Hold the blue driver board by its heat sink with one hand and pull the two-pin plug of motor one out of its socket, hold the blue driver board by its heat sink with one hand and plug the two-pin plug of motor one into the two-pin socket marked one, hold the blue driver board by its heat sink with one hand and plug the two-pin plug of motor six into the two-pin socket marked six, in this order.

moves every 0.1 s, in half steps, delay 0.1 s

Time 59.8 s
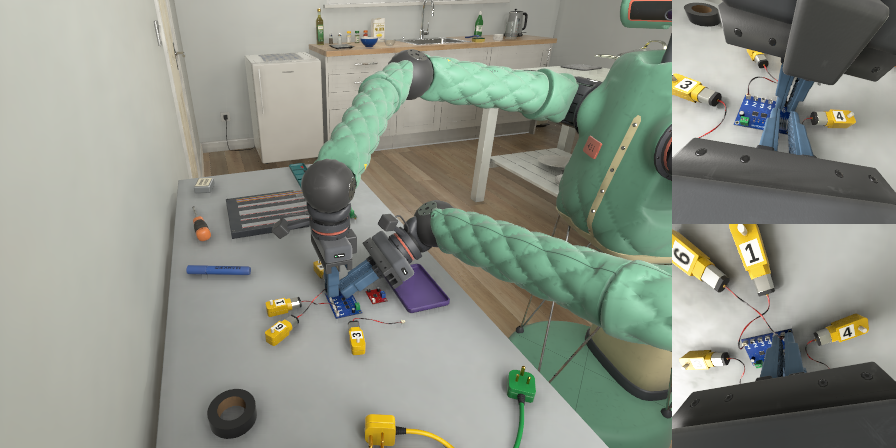C529 R494626409500600500472500596005e546545522 L499626410417551476472500596013e612574320

R502502504
R502500504
R503498502
hold
R503496502
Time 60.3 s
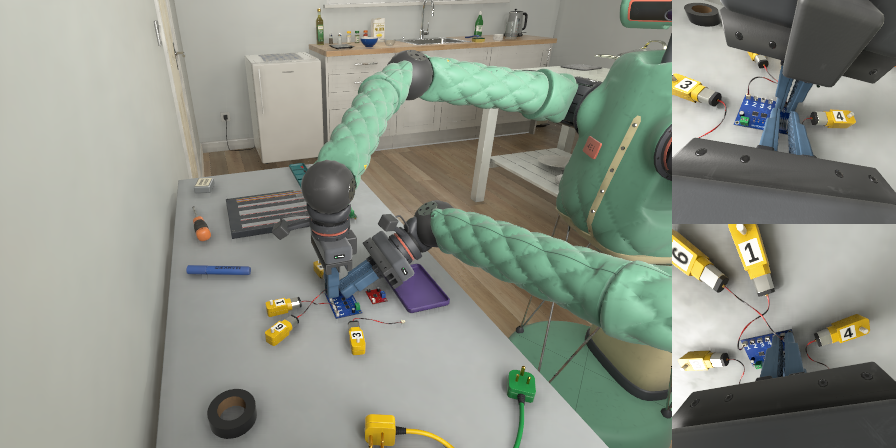C529 R494626409500600500472500596005e546545523 L499626410417551476472500596013e612574320

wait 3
R503498502500500500510 L502498501500500500510
R502498501500500500508 L502496501500500500508
hold
hold
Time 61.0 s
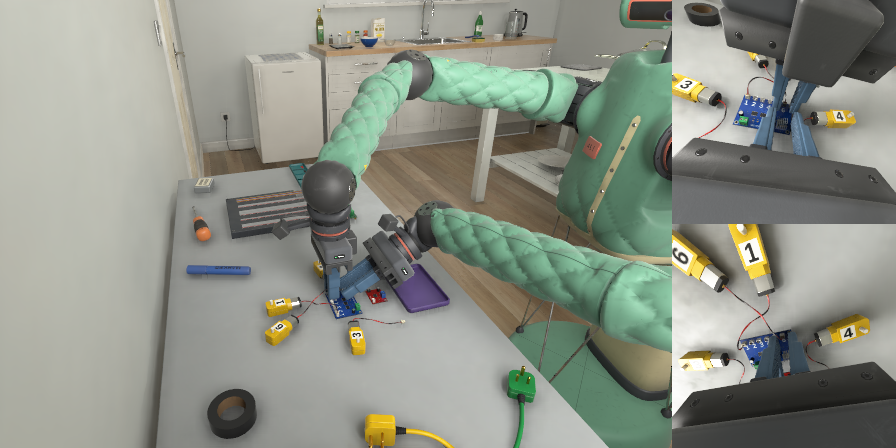C529 R494626409500600500472500596013e546545523 L499626410417551476472500596021e613574320

R502494504 L503494502
R502476504 L508478506
R500454503500500500517e502508484 L515460506500500500509e500482500
R493434500e510492480 L529446508
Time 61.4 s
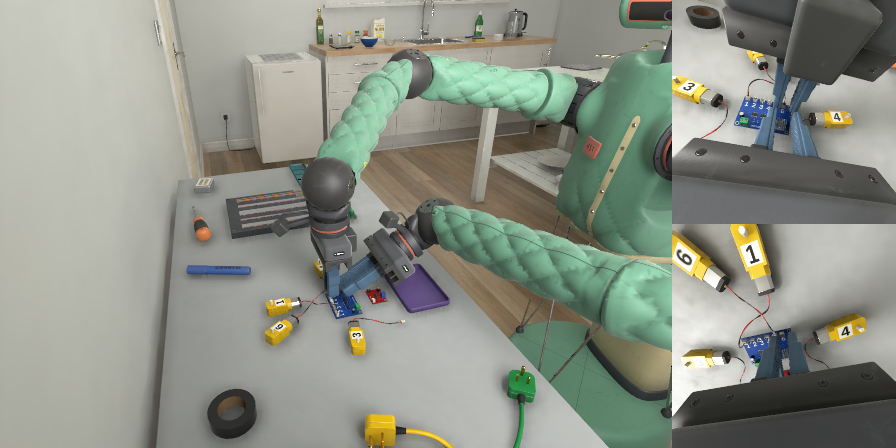C529 R494624409500600500472500596013e546544523 L499623410417551476472500596021e613574320

R485428497 L541442512
R476432495 L545448513
R473448493 L541460512
R482472497 L523476509
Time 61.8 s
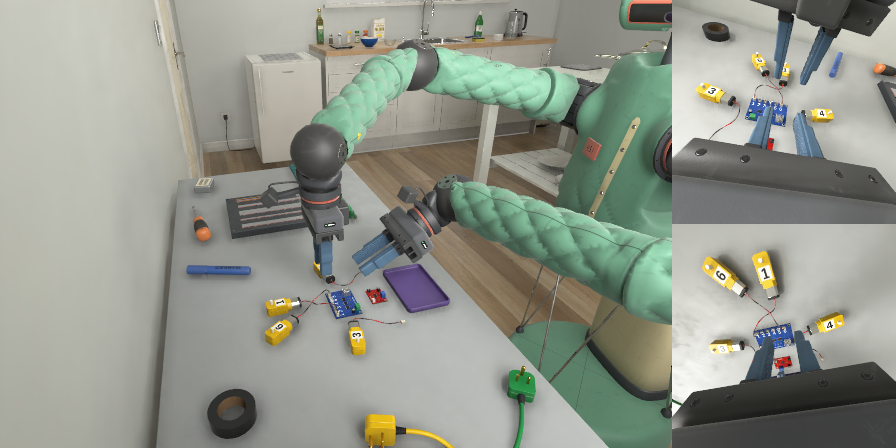C529 R490610408500600500472500596030e548539521 L508613412417551476472500596030e616569318

hold
R500496503499500502500
hold
R503496502
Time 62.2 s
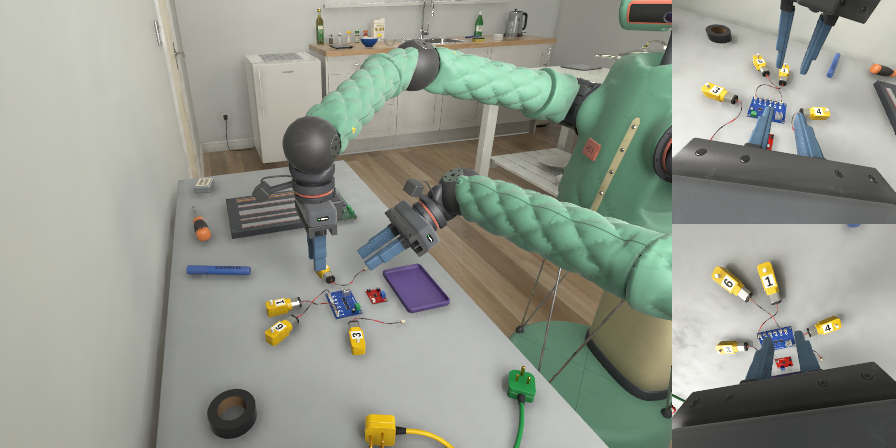C529 R488608407500600500472500596030e548539519 L509611413417551476472500596030e616568318

hold
hold
hold
hold
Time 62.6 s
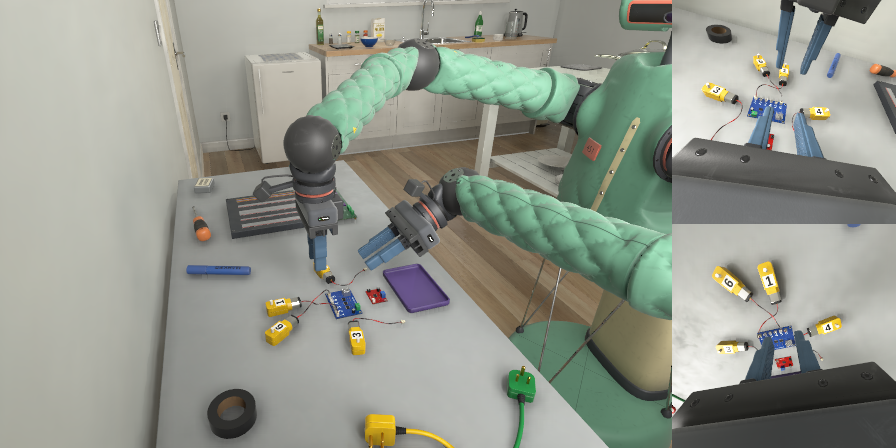C529 R488608407500600500472500596030e548539519 L510611413417551476472500596030e616568318

hold
hold
hold
hold
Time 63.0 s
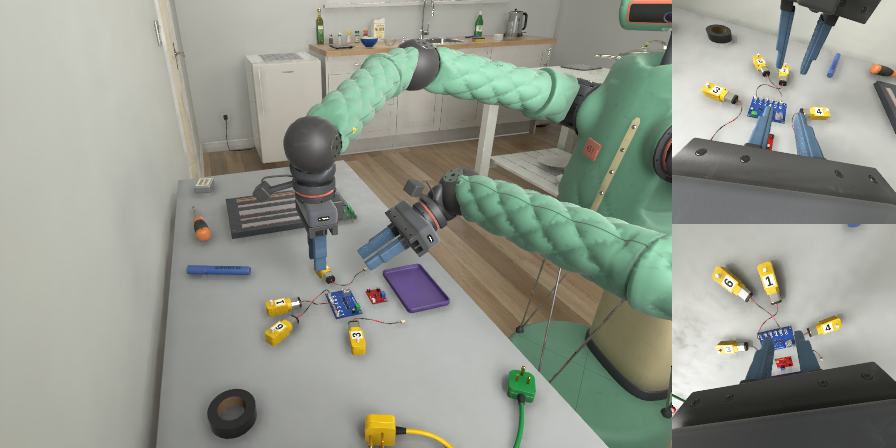C529 R488608407500600500472500596030e548539519 L510611413417551476472500596030e616568318

done
